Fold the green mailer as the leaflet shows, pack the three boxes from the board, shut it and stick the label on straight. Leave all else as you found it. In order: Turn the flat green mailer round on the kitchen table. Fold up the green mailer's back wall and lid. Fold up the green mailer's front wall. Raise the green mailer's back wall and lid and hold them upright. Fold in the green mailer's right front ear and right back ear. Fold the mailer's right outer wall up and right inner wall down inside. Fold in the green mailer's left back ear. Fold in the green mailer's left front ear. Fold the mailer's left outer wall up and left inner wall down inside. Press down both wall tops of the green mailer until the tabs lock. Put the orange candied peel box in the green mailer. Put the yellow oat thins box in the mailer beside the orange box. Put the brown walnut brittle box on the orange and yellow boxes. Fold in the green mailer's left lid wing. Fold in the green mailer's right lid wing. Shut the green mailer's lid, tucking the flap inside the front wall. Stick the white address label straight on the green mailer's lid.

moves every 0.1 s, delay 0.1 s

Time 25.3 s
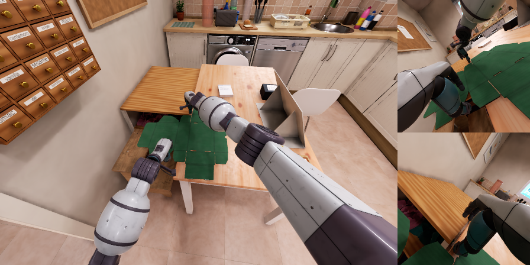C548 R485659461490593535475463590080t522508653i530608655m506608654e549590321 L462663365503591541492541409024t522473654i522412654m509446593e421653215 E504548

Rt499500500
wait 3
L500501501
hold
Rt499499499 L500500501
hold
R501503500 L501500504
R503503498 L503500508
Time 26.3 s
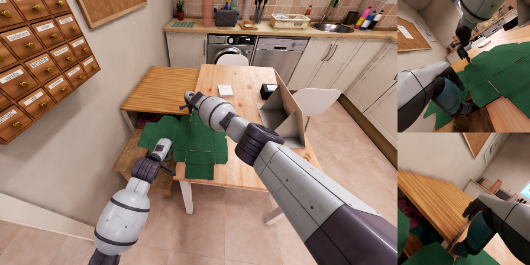C548 R485659461490593535475463590080t522508653i530608655m506608654e550590320 L462663366503591541492541409024t522473654i522412654m509446593e421653215 E504548

R505502497 L505499511
R507502496t499499501 L505498512
R512501496501498500500t499498501 L502499511500502500500
R518501495500497500500t498497501 L498500510500505500500
R524502494500496500500t498496500 L495500509500507500500
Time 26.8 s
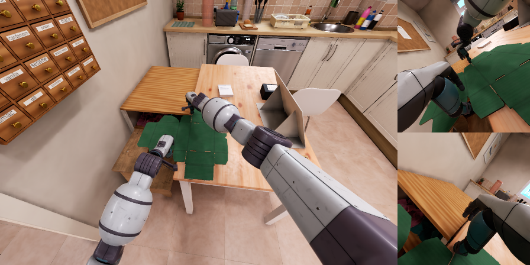C548 R490659458489593536474463589079t522509654i530608655m506608654e558592319 L464662371505591541489541409024t522473654i522412654m509446593e419652222 E504548

R527502493500495500500 L493501509500507500500
R530502490500494500500 L492501510500508500500
R533502487500493500500e545497495 L493500511500510500500
R535502484500493500500t498496500e549494493 L494500512500510499500
R536502482500493501500t498496499e549493491 L495500513500510499500
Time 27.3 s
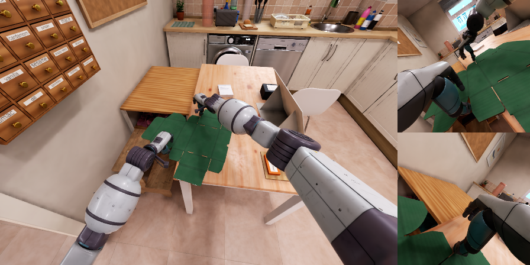C548 R505659453486593535464463586079t521509654i530608655m506608654e580592317 L461662377511591539475541412024t522473654i522412654m509446593e402646231 E504548

R536502479500493501500e549491490 L497500513500510500500
R535503477499493500500t499496499e547489489 L498500514500511500500
R533503474499493500500e546487488 L499500514500511499500
R531502472500493501500 L500500513500510499500
R529502471500493501500 L503500512499510499500
